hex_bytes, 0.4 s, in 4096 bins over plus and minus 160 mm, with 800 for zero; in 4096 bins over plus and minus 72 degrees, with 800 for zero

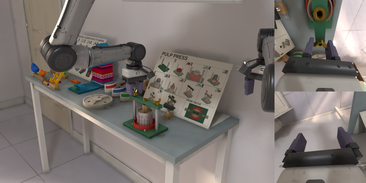R 411 301 797, 3 100 -2, -61 4 79, 94. L -12 394 1085, 0 100 0, -85 0 -52, 37. Base. Camera 549, 0 34 94, 100 0 0

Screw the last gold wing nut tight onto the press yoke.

8008008008008008000008018018028017FDDACB43800800800
